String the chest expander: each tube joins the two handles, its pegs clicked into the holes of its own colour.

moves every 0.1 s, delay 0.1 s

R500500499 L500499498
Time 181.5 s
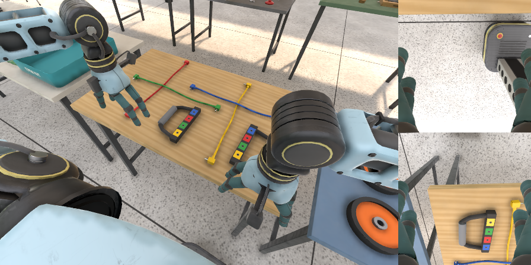C552 R533597281500600500414500551112t519434631i519566631m481566631r481434631e604551254 L451592341500600500586500449112t519566631i519434631m481434631r481566631e394535289

B500504500
B502515500
B504529500
B505541500
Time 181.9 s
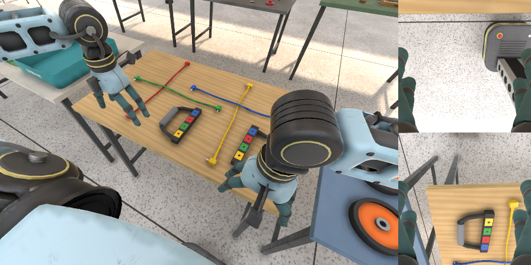C551 R532597282500600500414499551112t519434631i519566631m481566631r481434631e603551255 L450591341499600500586501449112t519566631i519434631m481434631r481566631e394535290

R495500503 L495503504 B505547500
B505548500
B505543500
R503499496 B504533500
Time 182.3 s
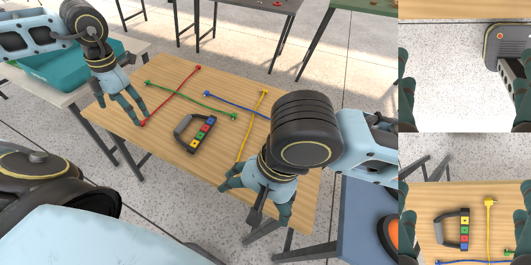C552 R533597281500600500414501551112t519434631i519566631m481566631r481434631e605551254 L451592341500600499586499449112t519566631i519434631m481434631r481566631e396535288

B502519500
hold
hold
hold
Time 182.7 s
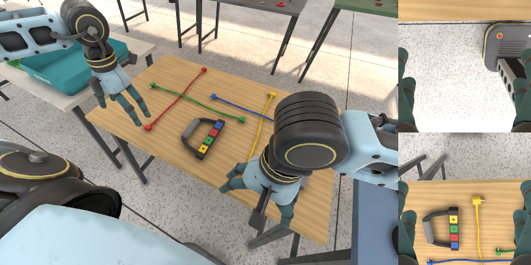C552 R534597280500600500414500551112t519434631i519566631m481566631r481434631e605551253 L452592340500600500586500449112t519566631i519434631m481434631r481566631e395535289

hold
hold
hold
hold
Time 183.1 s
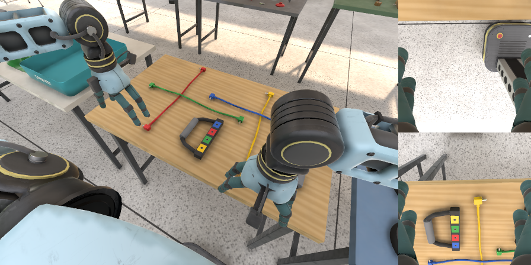C552 R533597281500600500414500551112t519434631i519566631m481566631r481434631e604551254 L451592341500600500586500449112t519566631i519434631m481434631r481566631e395535289

hold
R509502502t500504500i500496500m500496500r500504500 L509502503t500495500i500505500m500505500r500495500
R518504507t500505500i500495500m500495500r500505500 L517506511
R532508515t500505500 L530511522t500495500i500505500m500505500r500495500
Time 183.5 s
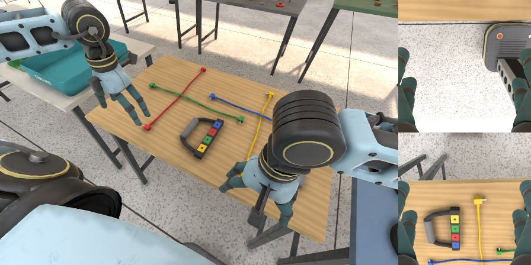C552 R535597282500600500414500551109t519438631i519563631m481563631r481437631e605552254 L453593342500600500586500449108t519562631i519438631m481438631r481562631e395537293

R544510521500501500500t500504500i500496500m500496500r500504500 L541515531t500496500i500504500m500504500r500496500
R553512525t500505501i500492502m500492502r500508502 L549518536t500488502i500519503m500519503r500481503
R556513526t500521502i500467502m500467502r500533502 L552519537t500499500i500502500m500502500r500498500e553583555
R557513525t500507501i500489502m500489502r500511502 L554519536501499500500t500486502i500522502m500522502r500478502e557555546
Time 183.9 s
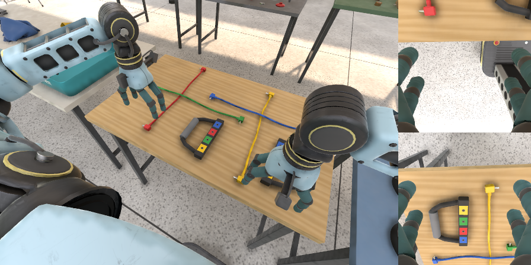C552 R548601288500600500414500551096t519444632i519556632m481556632r481444632e610554247 L464597352500600499586499449090t519554632i519448633m481448633r481552633e402555307

R557514525t500518500i500472498m500472498r500528498 L555518536t500504499i500493498m500493498r500507498e556526540
R557514525501501500500t500488498i500517497m500517497r500483497 L555518536i500492498m500492498r500508498e555512535
R557513526 L554518538e554503531
R556513526 L553518538502500500500e556501527
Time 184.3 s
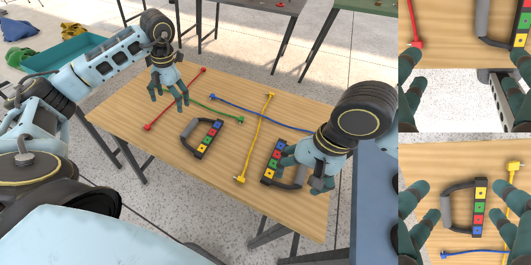C552 R568606298499600500415499552085t519447632i519548633m481548633r481452633e616557239 L484605366500600498587499450096t519557632i519444632m481444632r481556632e424570323

R554513525501501499500 L551517537e557502522
R546511521 L543514531
R535508516 L533511524
R521504509 L520506514502500500500
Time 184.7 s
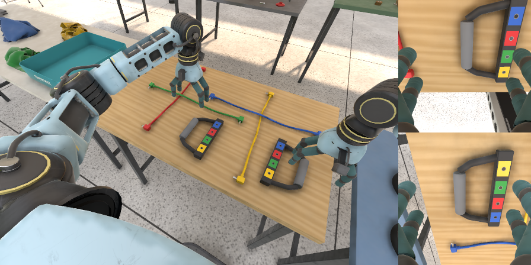C552 R583609305499600500415499553099t519442631i519558631m481558631r481442631e617557236 L497610375500600498587499450099t519558631i519442631m481442631r481558631e437571328

R510501504 L510502507
hold
hold
hold
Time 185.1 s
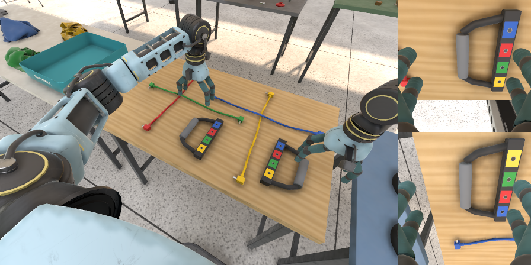C552 R587610307500600500415500553100t519442631i519558631m481558631r481442631e617558236 L501611378499600499587500450099t519558631i519442631m481442631r481558631e444570330

hold
hold
hold
R499499498 L499498498
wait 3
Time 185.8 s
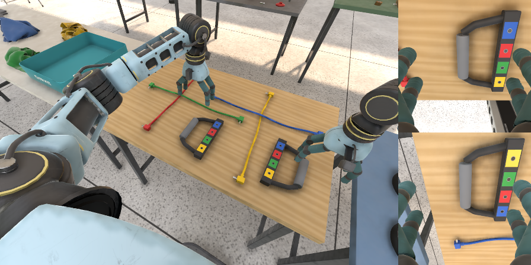C552 R587610307500600500415500553100t519442631i519558631m481558631r481442631e617558236 L501611378500600500587500450099t519558631i519442631m481442631r481558631e443570330

R502508502t500505500i500495500m500495500r500505500 L497507495t500495500i500506500m500506500r500494500
R504518505t500512500i500489500m500489500r500511500 L494517490t500489500i500512500m500512500r500488500
R508532511t500511500i500489500m500489500r500511500 L489531483500499500500t500489500i500512500m500512500r500488500
R511543516t500511500i500489500m500489500r500511500 L486542478t500489500i500511500m500511500r500489500
R513551519t500511500i500489500m500489500r500511500e489518514 L484549476t500489500i500511500m500511500r500489500
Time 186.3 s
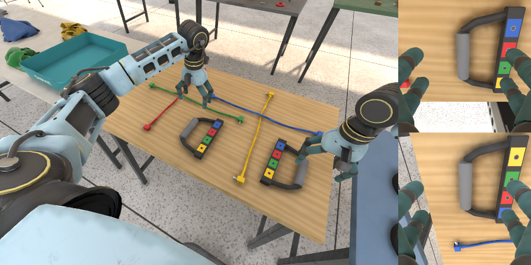C552 R588615309500600500415500553081t519452631i519549631m481549631r481451631e616560237 L499615376500600500587500450080t519548631i519452631m481452631r481548631e440572329

R512553518t500510500i500489500m500489500r500511500 L484551476t500499500i500501500m500501500r500499500
R510550513t500505500 L487549480t500489499i500519498m500519498r500481498
R507545509t500520496i500469493m500469493r500531493 L491544486t500496500i500504500m500504500r500496500
R504538504t500508499i500489499m500489499r500511499 L496537492t500496500i500504500m500504500r500497500
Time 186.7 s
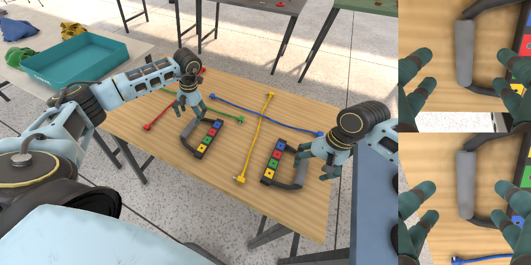C552 R592633315500600499415500553056t519464631i519536631m481536631r481464631e612567242 L494633368499600500587501451055t519536631i519466631m481466631r481534631e431579324

R501532501t500497500i500504500m500504500r500496500 L498530496i500498500m500498500r500502500
R501523499 L500522498
R500515499 L500515498
R500507499
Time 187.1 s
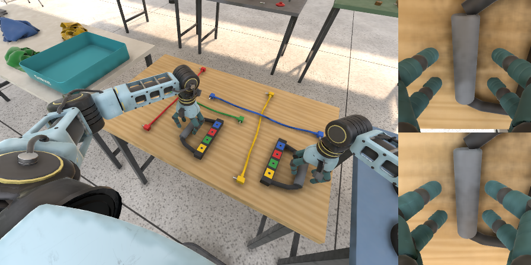C552 R593643316500600500415500553047t519467631i519531631m481531631r481469631e610571243 L493643367499600500587500451054t519535631i519465631m481465631r481535631e431581323

hold
hold
hold
Rt500506500i500494500m500494500r500506500 Lt500494500i500506500m500506500r500494500
Rt500512500i500488500m500488500r500512500 Lt500488500i500512500m500512500r500488500
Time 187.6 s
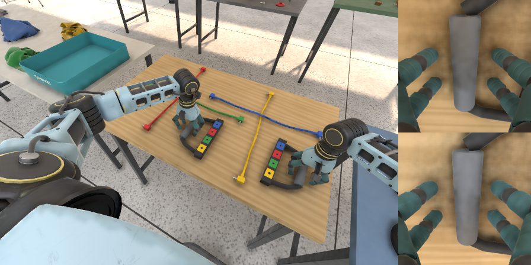C552 R593645316500600500415500553053t519465631i519534631m481534631r481466631e610572243 L493645367500600500587500451054t519535631i519465631m481465631r481535631e432582322

Rt500512500i500488500m500488500r500512500 Lt500488500i500512500m500512500r500488500
Rt500512500i500488500m500488500r500512500 Lt500487500i500512500m500512500r500488500
Rt500504499i500494499m500494499r500506499 Lt500495499i500507499m500507499r500493499
Rt500512495i500479492m500479492r500521492 Lt500484494i500523491m500523491r500477491
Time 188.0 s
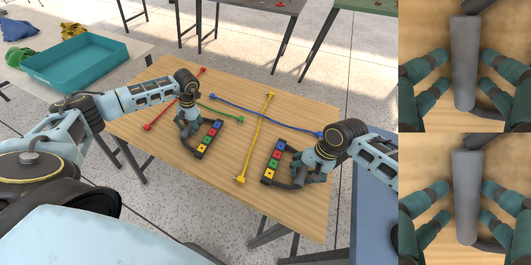C552 R593645316500600500415500553026t519480631i519522631m481522631r481479631e610572243 L493645367500600500587500451026t519521632i519479631m481479631r481521631e432582322

Rt500524488i500463479m500463479r500536479 Lt500473486i500539478m500539478r500462478
Rt500530482i500455468m500456468r500544468 Lt500467480i500546466m500546466r500454466
Lt500468481r500455467
Rt500528484i500457469m500457469 Lt500469482
Rr500542470
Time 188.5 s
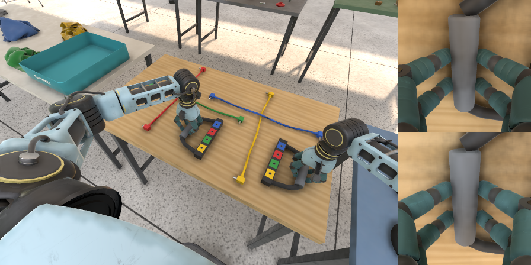C552 R593645316500600500415500553020t519482629i519519630m481519630r481482630e610572243 L493645367499600500587500451020t519518630i519481630m481481630r481518630e432582322

hold
R500497498 L500498499
R500489498 L500494499
R502480497 L499488499
R507469494 L497476501
R515462488500499500500e513481488 L492467505
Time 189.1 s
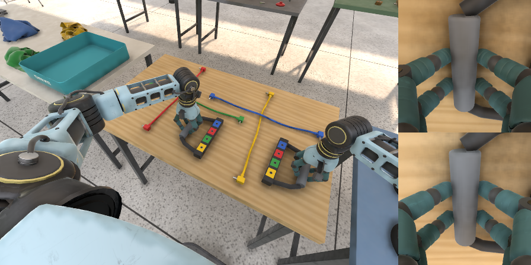C552 R593641316500600500415500553020t519482629i519519630m481519630r481482629e611571242 L493643367499600500587501451020t519518630i519481630m481481630r481518630e431581322

R527471481500498500500 L482464512
R535489475 L473469520
R533513477500498501500 L465484527
R525529482 L462501530
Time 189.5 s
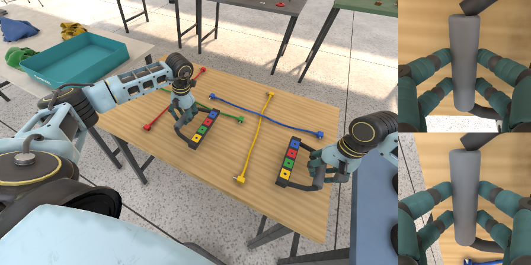C552 R603635309500600500414500551020t519482629i519519630m481519630r481482629e617566235 L486632373499600500587500451020t519518630i519481630m481481630r481518630e428576323

R514531489 L468519525500501500500
R507524494500499500500 L476530518
R502515497 L486530509
R500508498 L493523503
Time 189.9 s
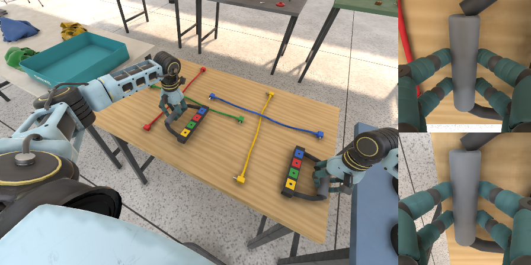C552 R607643307500600500413500550020t519482629i519519630m481519630r481482629e617569233 L477639380499600500587500450020t519518630i519481630m481481630r481518630e427576323

L498514500
R500501498 L500508499
L500504499
hold
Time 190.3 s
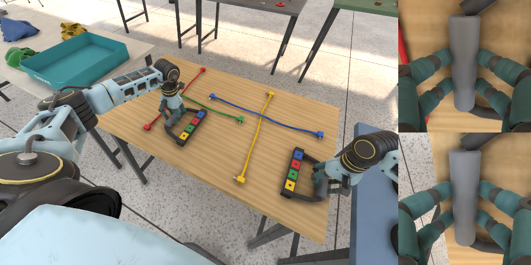C552 R606645307500600500413500550020t519482629i519519630m481519630r481482629e617571233 L476644381499600500587501450020t519518630i519481630m481481630r481518630e428578322

hold
L500499499500500499500
hold
hold
R500500499t500515494i500474488m500475488r500525488 Lt500484493i500527487m500527487r500474487
